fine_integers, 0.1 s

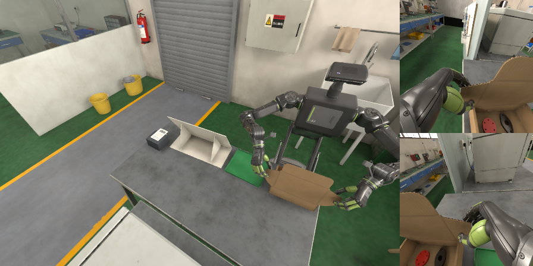R 613 -203 982, 15 69 -71, 98 -22 0, 31, tips 15 24 124, 21 70 125, 4 69 126, -12 69 122, -27 69 109. L 613 114 980, 14 -69 -71, -98 -19 -1, 30, tips 15 -24 125, 24 -69 125, 6 -69 125, -10 -40 66, -21 -39 59. Base. Camera 1277 -226 1825, -63 -37 -69, -48 88 -3
61260,-20260,98176,-19727,-15796,-8163,3102,1517,2364,12425,2113,7045,12513,418,6887,12551,-1244,6946,12171,-2749,6929,10892,61348,11418,97968,19570,-16142,8049,3028,1511,-2357,12457,2377,-6916,12545,595,-6855,12538,-976,-4020,6635,-2092,-3897,5934,0,0,0

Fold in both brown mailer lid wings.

61195,-20290,98229,-19733,-15796,-8161,2356,1517,2761,12425,2113,6648,12514,418,6390,12552,-1244,6448,12171,-2749,6440,10893,61285,11457,98034,19574,-16150,8059,2152,1512,-2855,12457,2377,-6419,12545,595,-6358,12539,-984,-4058,6619,-2067,-3899,5936,-3,3,0
